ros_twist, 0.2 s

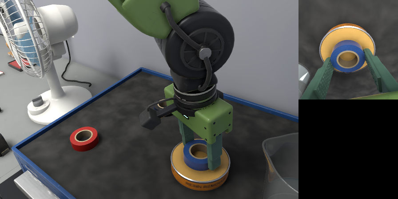R 780 -219 1002, 14 0 -99, 0 100 0, 61. Camera 538 -466 1364, 41 72 -57, 84 -53 -7

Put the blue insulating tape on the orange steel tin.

twist: {linear: {x: 0.000, y: 0.000, z: -0.004}, angular: {x: 0.00, y: 0.00, z: 0.00}}
gripper: {position: 0.089}
